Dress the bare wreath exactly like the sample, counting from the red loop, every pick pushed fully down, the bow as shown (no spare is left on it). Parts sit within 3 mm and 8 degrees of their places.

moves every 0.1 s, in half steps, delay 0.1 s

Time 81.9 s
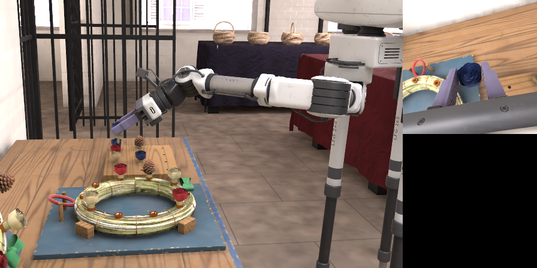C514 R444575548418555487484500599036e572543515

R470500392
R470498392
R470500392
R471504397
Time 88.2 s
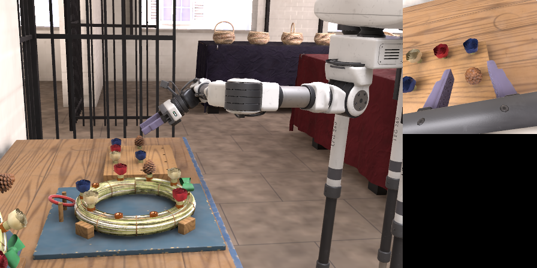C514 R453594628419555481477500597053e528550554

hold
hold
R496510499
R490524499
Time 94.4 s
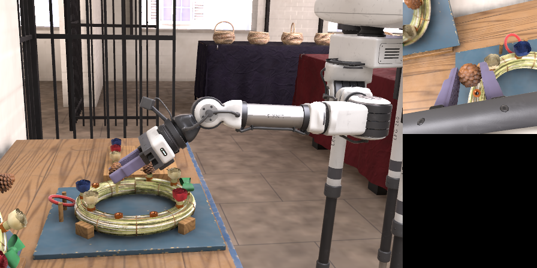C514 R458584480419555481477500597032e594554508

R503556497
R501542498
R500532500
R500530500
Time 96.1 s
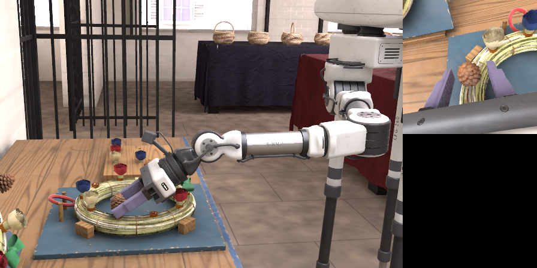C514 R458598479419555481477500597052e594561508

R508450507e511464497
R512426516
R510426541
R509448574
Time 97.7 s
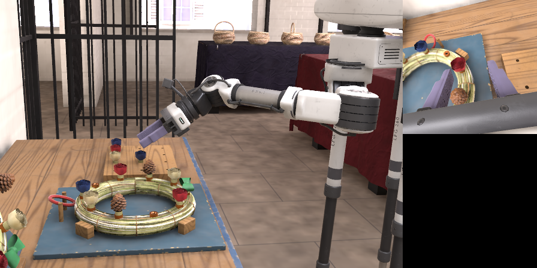C514 R463581552419556481477500597055e584549511

R504502608e433494521
R505500606e429494526
R503506606e422494535
R499514606e419502538
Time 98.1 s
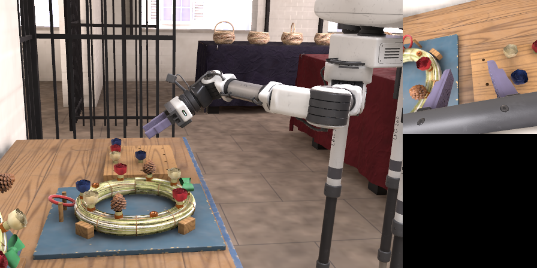C514 R464581572420557481477500597055e572548515

R493528598503500499500e419510544
R483548581
R479554554
R482548524
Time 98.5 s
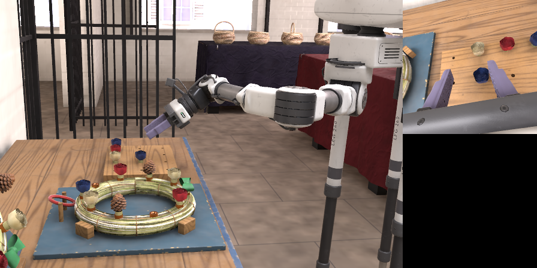C514 R460590592420557481477500597055e553552525

R488532505
R496514499
hold
R500500500
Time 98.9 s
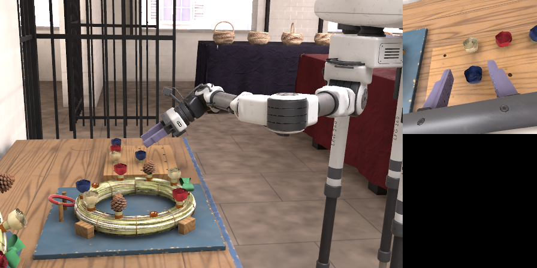C514 R459595592420557481477500597055e552555526

hold
R496506499
R492516500
R488532498
R482546497
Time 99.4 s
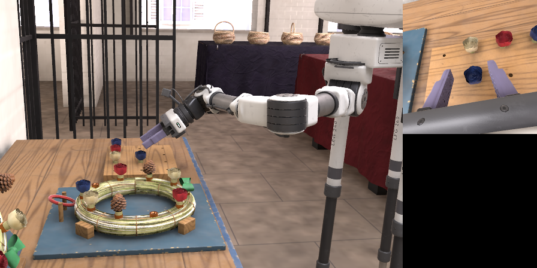C514 R458596592420557482477500597055e551556526

R480548496e491518508
R484540497e494514505
R490522497
R496510499
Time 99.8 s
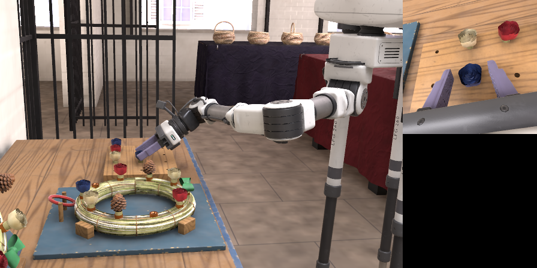C514 R454606591420557481477500597055e550561528

R500502500
hold
R500500500500500500477
R500500500
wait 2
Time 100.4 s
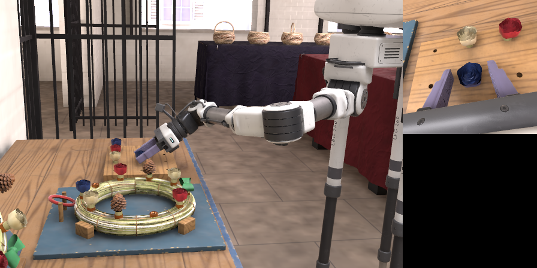C514 R454607591420557482477500597055e550561528

hold
hold
hold
hold
R500500500500500500495
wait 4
R500482500500500500508
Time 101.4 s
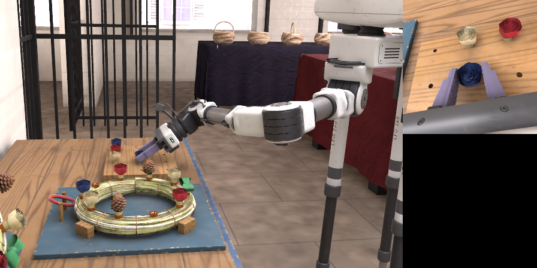C514 R454607591420557482477500597035e550561528

R500462500
R501434498
R502414494
R505406476e521442488
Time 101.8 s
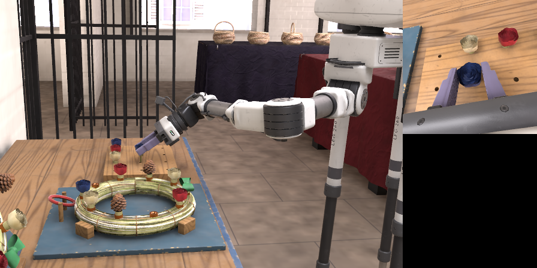C514 R454599591420557482477500597036e550557527

R508410454
R512426433
R513446416
R515468404
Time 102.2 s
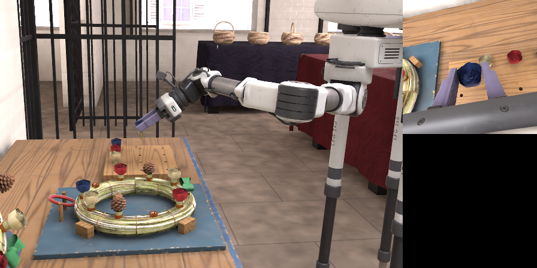C514 R456580582420557482477500597036e558547522

R517480398
R520492395e582496467
R520496395e580502470
R518500395498500499500e577504476
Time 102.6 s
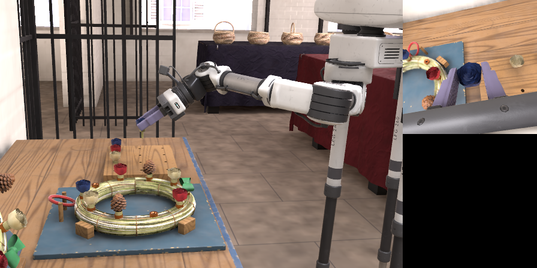C514 R460575558420557482477500597036e580546512

R518500395
R518500395
R519500397
R517500397e559502491
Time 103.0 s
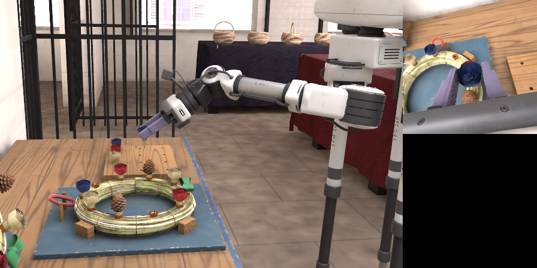C514 R464575539420558482478500597036e591547509

R518500395e554502494
R520500395e549500496
R520502395
R517500397
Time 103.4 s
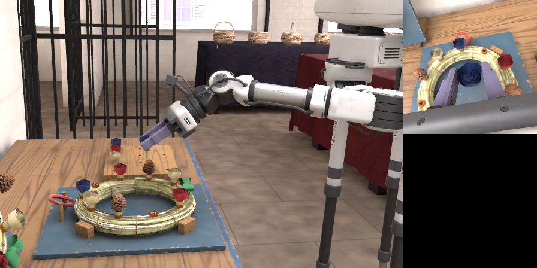C514 R468575516420558482478500597036e603548508

R517500397
R519506399
R516510407
R514512429
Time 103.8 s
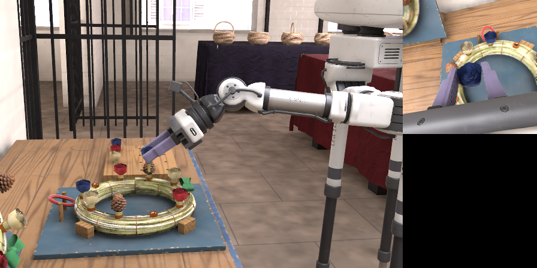C514 R472576494420558482478500598036e609550508

R508512452
R505508476
hold
hold
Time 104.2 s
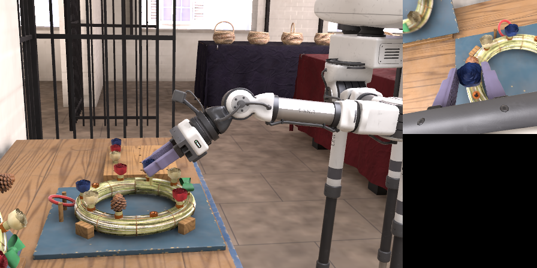C514 R474578483420558482478500598036e610553508

hold
R503514499500500500504
R505530497
R508550496
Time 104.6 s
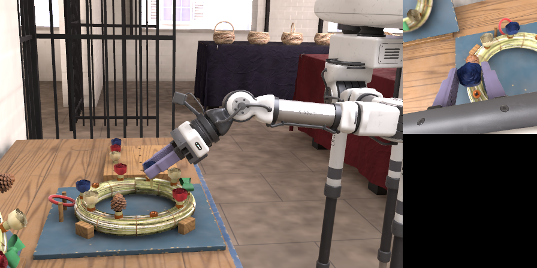C514 R475580483420558482478500597036e610553508

R509560497
R507554498
R503542499
R500534500
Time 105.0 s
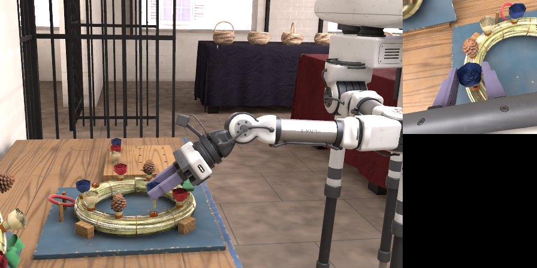C514 R476591482420557482478500597035e612559508

R500532500
R500528500
R500524500
R500514500
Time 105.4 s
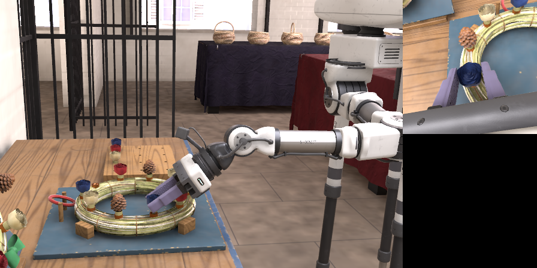C514 R476598482420557482478500597035e612563508

hold
hold
R502506501501500498518
hold
hold
